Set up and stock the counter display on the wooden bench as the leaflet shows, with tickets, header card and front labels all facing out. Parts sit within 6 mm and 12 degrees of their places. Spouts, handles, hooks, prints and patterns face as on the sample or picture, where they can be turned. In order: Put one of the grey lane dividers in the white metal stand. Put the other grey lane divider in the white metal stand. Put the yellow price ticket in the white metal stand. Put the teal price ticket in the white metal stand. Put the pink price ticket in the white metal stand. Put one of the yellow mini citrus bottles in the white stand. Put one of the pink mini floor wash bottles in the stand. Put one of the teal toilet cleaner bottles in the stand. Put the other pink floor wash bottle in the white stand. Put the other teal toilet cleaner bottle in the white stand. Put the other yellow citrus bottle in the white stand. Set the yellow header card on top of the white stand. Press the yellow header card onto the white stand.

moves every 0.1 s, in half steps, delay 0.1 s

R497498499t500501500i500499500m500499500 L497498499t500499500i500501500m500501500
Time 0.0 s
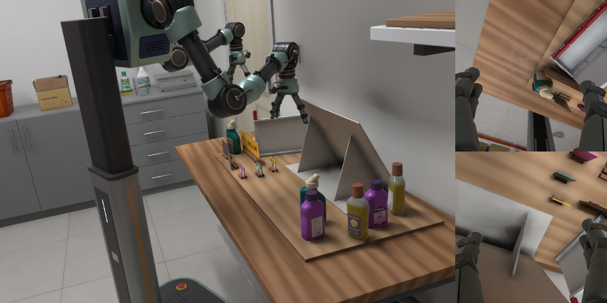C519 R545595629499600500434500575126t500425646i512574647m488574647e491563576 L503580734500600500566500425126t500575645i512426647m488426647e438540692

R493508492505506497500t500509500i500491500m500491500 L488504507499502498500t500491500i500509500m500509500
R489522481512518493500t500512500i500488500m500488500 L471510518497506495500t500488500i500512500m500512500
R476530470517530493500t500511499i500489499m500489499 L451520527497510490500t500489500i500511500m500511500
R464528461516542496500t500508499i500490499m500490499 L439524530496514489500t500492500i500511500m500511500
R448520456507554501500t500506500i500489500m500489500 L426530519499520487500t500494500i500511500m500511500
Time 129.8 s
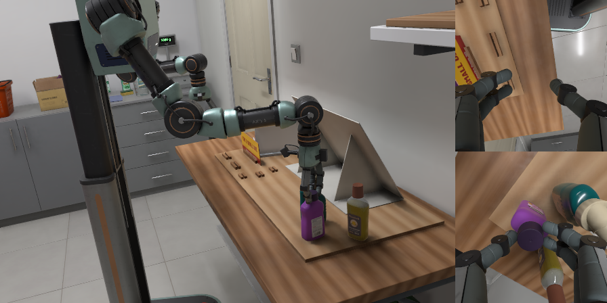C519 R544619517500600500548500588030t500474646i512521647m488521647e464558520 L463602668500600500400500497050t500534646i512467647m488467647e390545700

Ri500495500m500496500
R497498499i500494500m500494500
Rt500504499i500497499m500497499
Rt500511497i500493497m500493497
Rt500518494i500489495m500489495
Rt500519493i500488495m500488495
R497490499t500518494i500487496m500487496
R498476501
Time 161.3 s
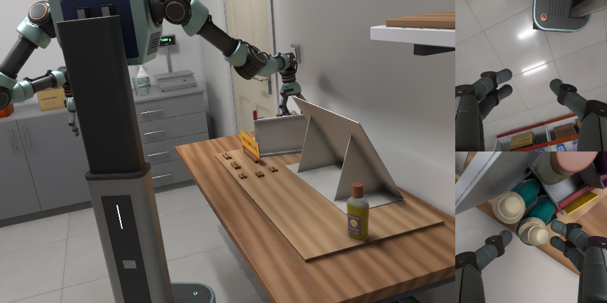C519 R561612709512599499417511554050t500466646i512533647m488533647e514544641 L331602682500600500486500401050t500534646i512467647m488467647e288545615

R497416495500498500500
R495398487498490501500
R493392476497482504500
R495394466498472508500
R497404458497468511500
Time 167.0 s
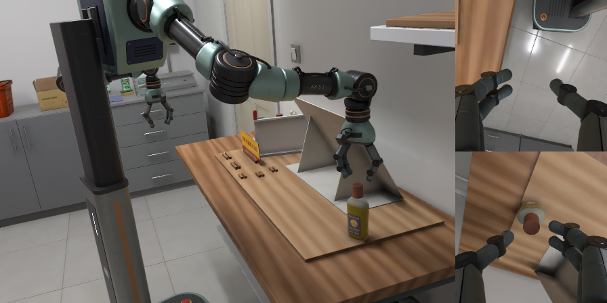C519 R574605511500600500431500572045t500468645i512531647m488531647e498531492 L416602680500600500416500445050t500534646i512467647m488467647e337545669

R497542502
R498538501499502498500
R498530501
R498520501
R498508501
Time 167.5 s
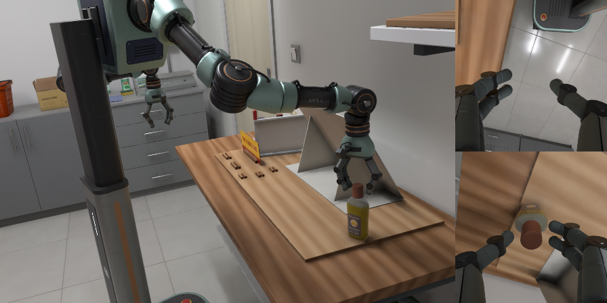C519 R574615511500600500432500573045t500468645i512531647m488531647e498537497 L416602680500600500416500445050t500534646i512467647m488467647e337545669

R497502499
hold
hold
Rt500504501i500495500m500495500
Rm500494500
Rt500505500i500495500m500494500
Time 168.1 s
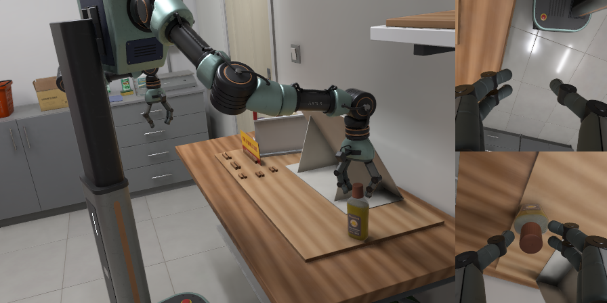C519 R574616511500600500432500573039t500471646i512527647m488528647e498537497 L416602680500600500416500445050t500534646i512467647m488467647e337545669

Rt500506500i500495500m500494500
Rt500506500i500495500m500494500
Rt500506500i500495500m500494500
Rt500506500i500495500m500494500
Rt500506500i500495500m500494500
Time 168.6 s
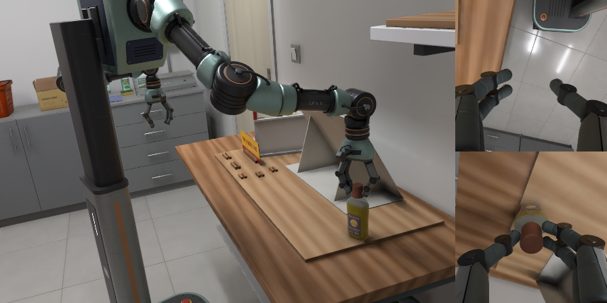C519 R574616511500600500432500573024t500479646i512520647m488520647e498537497 L416602680500600500416500445050t500534646i512467647m488467647e337545669

Rt500501500i500495500m500499500
Rt500503499i500499500m500498499
Rt500509496i500495498m500493497
Rt500516494i500491497m500488496
R497496499
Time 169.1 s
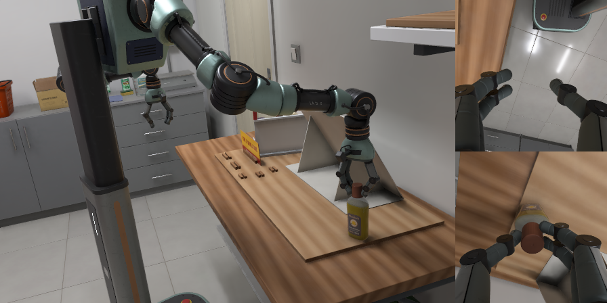C519 R574616511500600500432500573020t500481646i512518647m488518647e498537497 L416602680500600500416500445050t500534646i512467647m488467647e337545669

R497484499t500514495i500491497
R497470499t500513495
R503456501500504500500t500514495i500490496m500487496
R508450502502510499500
R524438505501520497500t500515494i500489496m500486495
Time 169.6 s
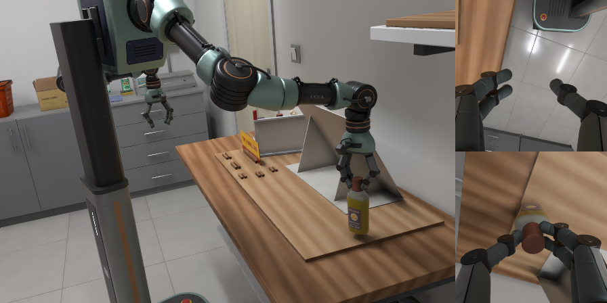C519 R575609511500600500434500575019t500481646i512518646m488518647e498533494 L416602680500600500416500445050t500534646i512467647m488467647e337545669

R539424508501532497500t500517493i500488496m500485495
R551412513501546497500t500518492i500487495m500484494
R555406520500556496500
R552404535502562495500
R548404549503566496500
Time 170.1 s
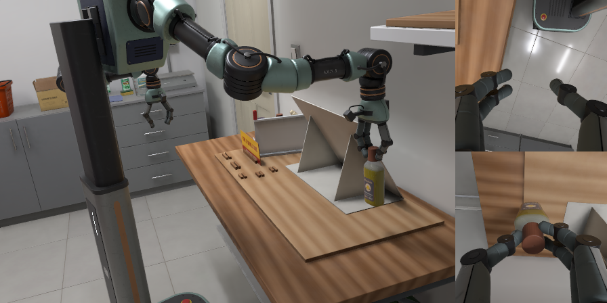C519 R588587515504600500472501596019t500482645i512517646m488518647e507529499 L416602680500600500416500445050t500534646i512467647m488467647e337545669

R540408555504570495500
R538410559504572495500
R533416562504570495500
R529424559503564498500
R524434551503554498500
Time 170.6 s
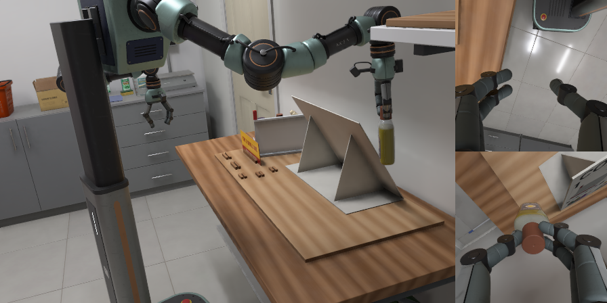C519 R598565531507600500533498594019t500482645i512517646m488518647e519528515 L416602680500600500416500445050t500534646i512467647m488467647e337545669

R516448541503544498500
R509462529503532496500
R506472519501522497500
R500484509502510499500
hold
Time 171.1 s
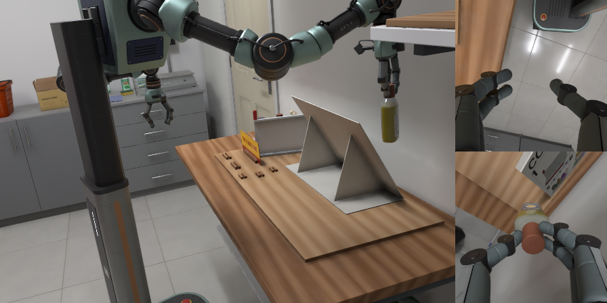C519 R602557538508600500557495582019t500482645i512517646m488518647e524525523 L416602680500600500416500445050t500534646i512467647m488467647e337544669

hold
hold
hold
R497498499
hold
hold
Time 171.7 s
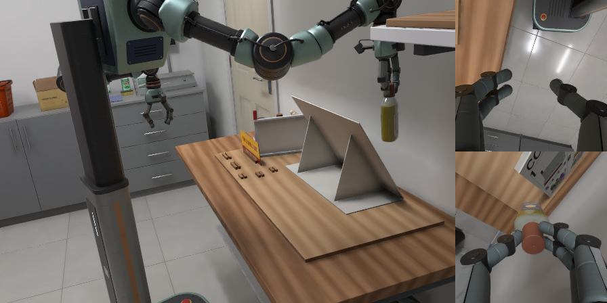C519 R602557538508600501557495582019t500482645i512517646m488518647e523525523 L416602680500600500416500445050t500534646i512467647m488467647e337544669

R496496500
hold
hold
B500501503
B501504511
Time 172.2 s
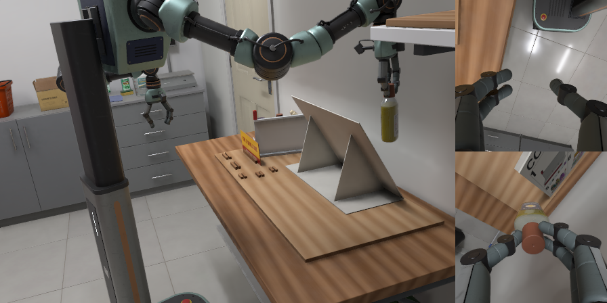C519 R602557538508600501556495582019t500482645i512517646m488518647e524525523 L416602680500600500416500445050t500534646i512467647m488467647e337544669

B502507523
B503511536
B503515548
B503519557
B504522567
